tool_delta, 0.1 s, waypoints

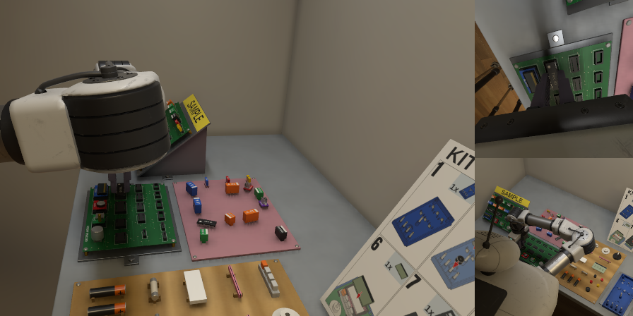R -212 409 726, 0 100 0, 97 0 26, 15. Camera 1293, 3 41 91, 100 -7 0

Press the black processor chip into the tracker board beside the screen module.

R500499499501500500486
